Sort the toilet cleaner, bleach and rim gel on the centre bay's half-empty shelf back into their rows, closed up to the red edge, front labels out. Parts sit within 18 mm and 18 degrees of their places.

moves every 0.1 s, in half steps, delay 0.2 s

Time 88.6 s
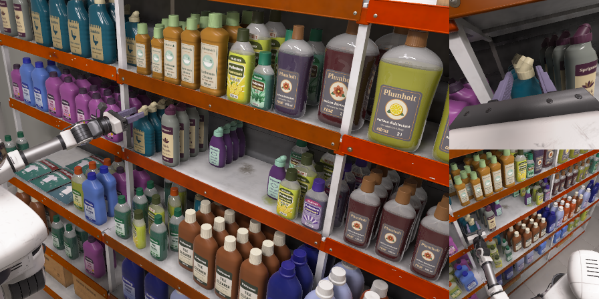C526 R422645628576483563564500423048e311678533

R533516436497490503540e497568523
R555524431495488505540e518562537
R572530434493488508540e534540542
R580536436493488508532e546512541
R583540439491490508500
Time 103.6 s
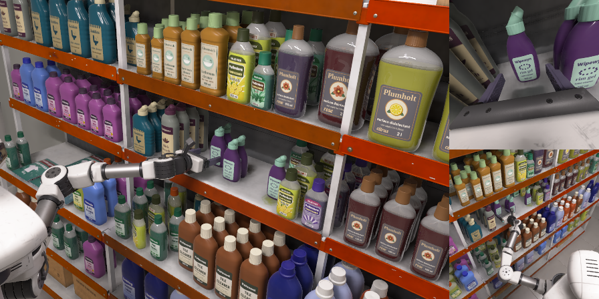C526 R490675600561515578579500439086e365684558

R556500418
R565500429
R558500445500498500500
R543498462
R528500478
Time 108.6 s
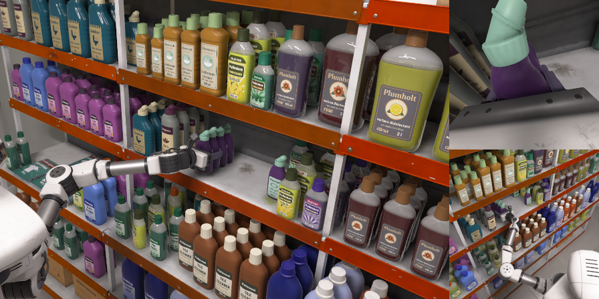C526 R495675609560515578579500439066e371684558

hold
hold
hold
hold
hold
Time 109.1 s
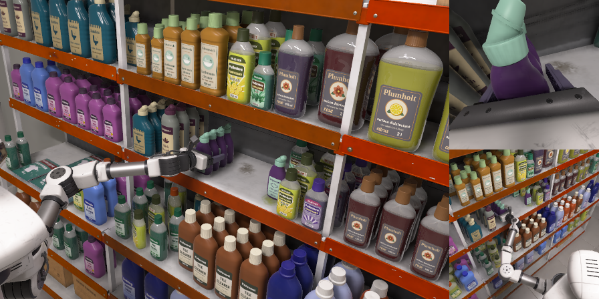C526 R495675609560515578579500439085e371685558

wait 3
R494500491
R486500483
R474500467
R466500454e462490496
R457500442e458488495
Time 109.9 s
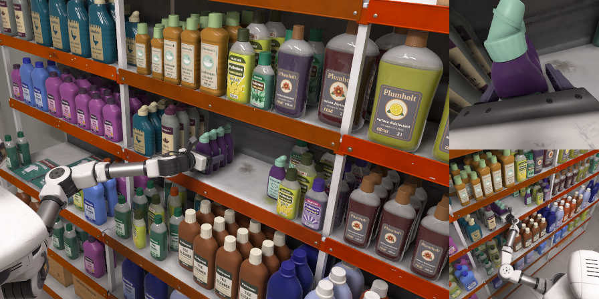C526 R493675606560515578579500439085e368685558

R456498440e458486493
R467500442
R485500442500504500500
R519500437500508500500
R547500433500512500494
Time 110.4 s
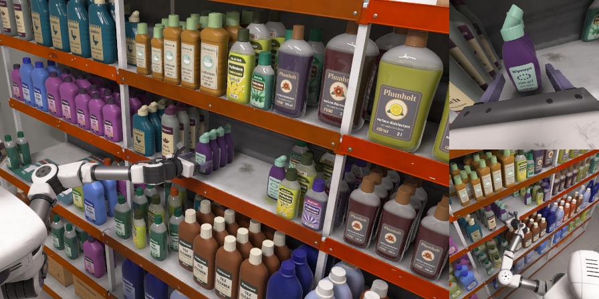C526 R484676591561515578579500439085e359682557

R575500431500516500500e562492501
R590500434500518500500e569490499
R597500438500520500500e577496498
R600500440500522500500e577502496
R600500444500522500500e578502491
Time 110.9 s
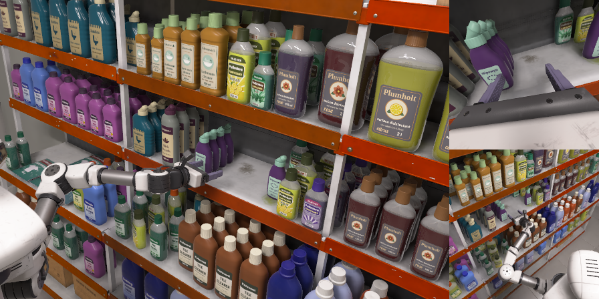C526 R499675574570515570571500429079e374681557

R600500444500520500500e579500487
R600500444500520500500
R597500445500520500500
R584500451500518500500
R567500461500514500500e553502482
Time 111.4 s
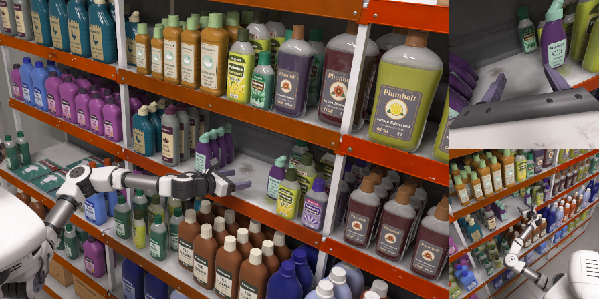C526 R526675560582515556556500417079e395682554

R547500473500510500500e536498486
R529500484500506500500
R513500493
hold
hold
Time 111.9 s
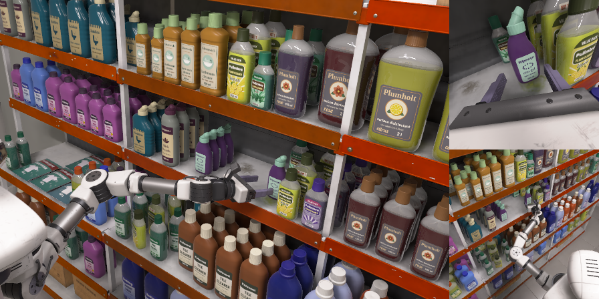C526 R539675552586516548548500413079e404682551

R500500500
R502500502
R511500506
R525500513
R544500525
R556500533
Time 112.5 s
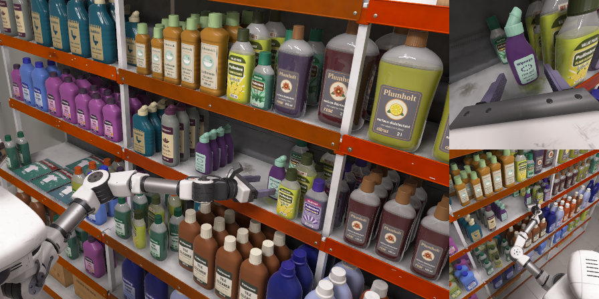C526 R542675553587515548548500412079e406683550

R549500528
R535500521502502500486
R521498512
R511500506500500500500
R504500501
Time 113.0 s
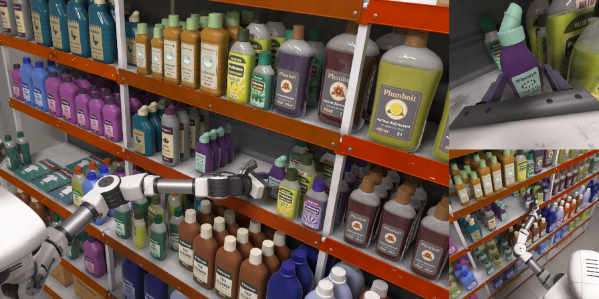C526 R553675559587515547548500412075e414685546

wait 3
R500500500500500500497
R500500500500500500497
R500500500500500500497
R500500500500500500497
R500496500500500500497
R500488500500500500497
R490478502500500500497e492484500
R475472505500498500497e478476505
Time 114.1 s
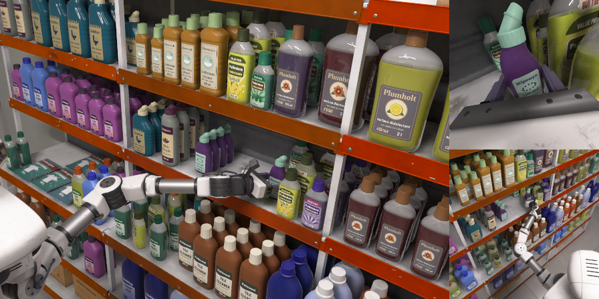C526 R553675559587515547548500412068e415685545

R453474512500496500500
R432486517500496500497
R413496523500494500500
R403500525500492498500e413494533
R400498528500492500497e410492528
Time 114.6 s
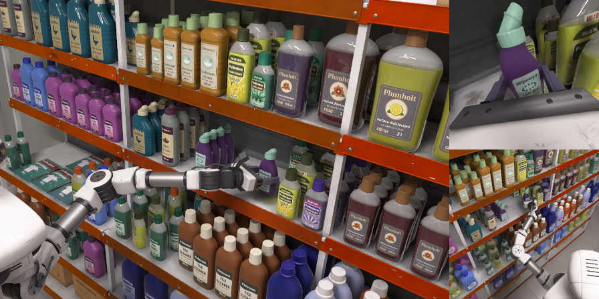C526 R540670563585516550551500414068e403681550

R398498528500492500500e407496524
R396500529500492500500e406500520
R396500530500492500500e405498514
R398498532500492500500e408498508
R401498534500490500500e411498503
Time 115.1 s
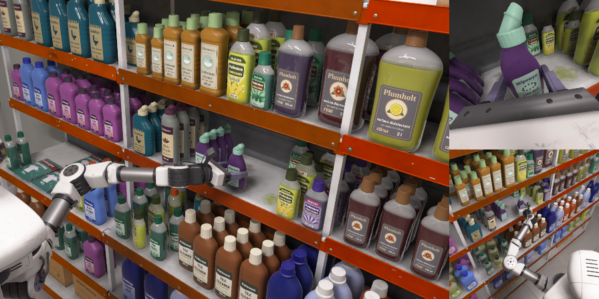C526 R513670570582515556557500418068e379680556

R411500531500492500500
R426500528500494500500
R446500524500494500500
R465500518
R482498510
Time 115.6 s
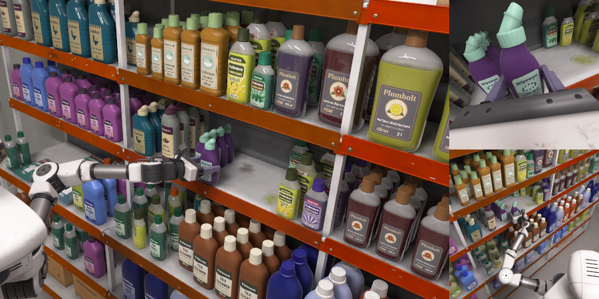C526 R491670578577515561562500422068e360681557

hold
hold
R500500500
hold
R493500504500498500500
R482500512
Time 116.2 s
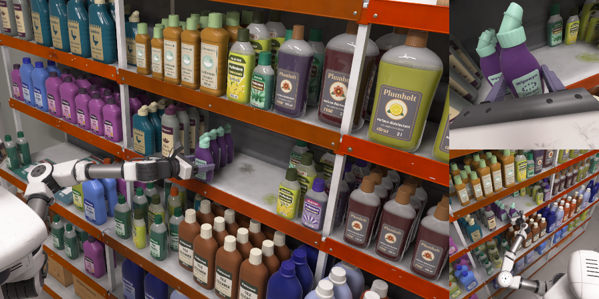C526 R490670579577515562562500422068e357682556

R473498528500498500497e474500495
R468498550500496500500e468502495
R473504555e475508497
R485512546e486518503
R498518527500498500500e497516505
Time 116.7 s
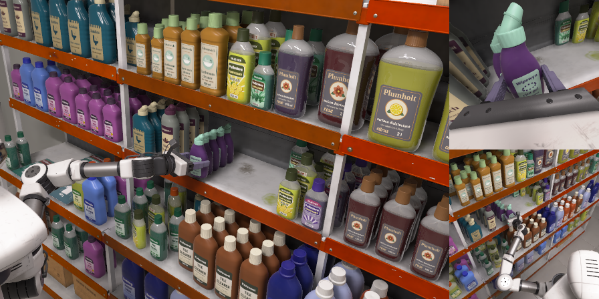C526 R484671588576516564564500423068e352683556

R501522512e499514504
R500520502500500500519e497512503
R498512500
hold
R500502500
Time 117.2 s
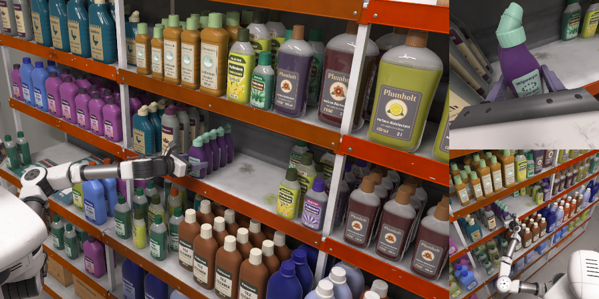C526 R484675591575515564565500424068e351686557

hold
hold
hold
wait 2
R492500493
R483500485
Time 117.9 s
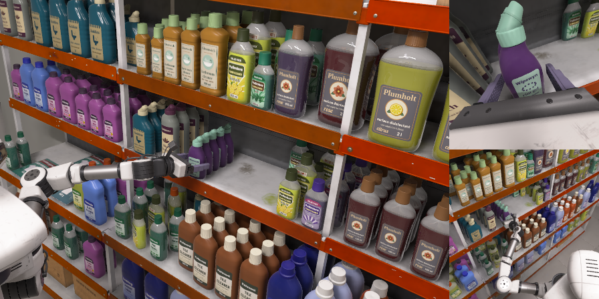C526 R484675591575516564565500424087e351686557

R467496472502500498500
R456488465502498498500e459498488
R449468462505494493500e458488485
R445448465510490490500
R442428469514486487500
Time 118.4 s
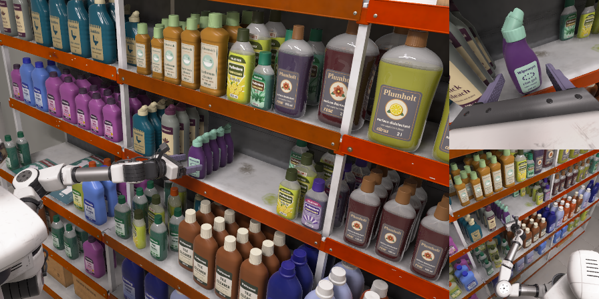C526 R475672584574513566566500425087e343686554

R441418472515482484523
R444424475514482487500e478472482
R448444478512482489500e480470482
R460466484507486494500e483478485
R475484489503490497500
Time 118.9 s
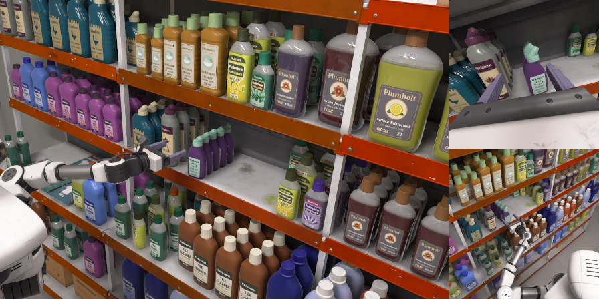C526 R460655577565496576576500435087e336680550

R487494497
R496500499
hold
hold
hold
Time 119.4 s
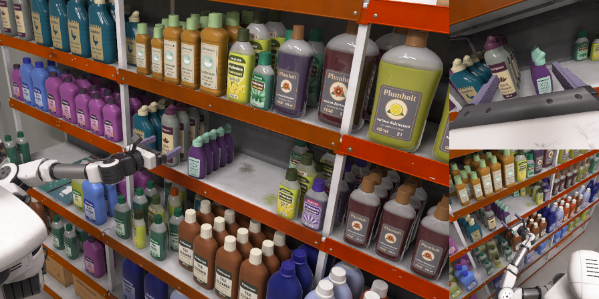C526 R456653576561494579579500439110e335679549

hold
hold
hold
hold
hold
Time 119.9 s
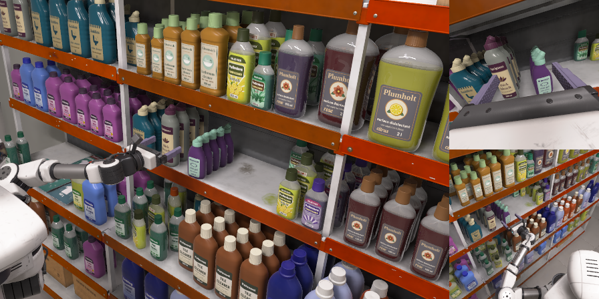C526 R456653576561494579579500439110e335679549

hold
hold
hold
hold
hold
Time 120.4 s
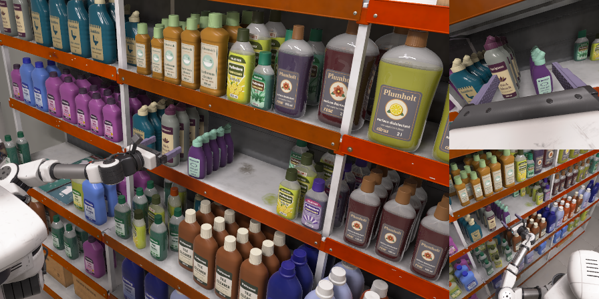C526 R456653576561494579579500439110e335679549

done
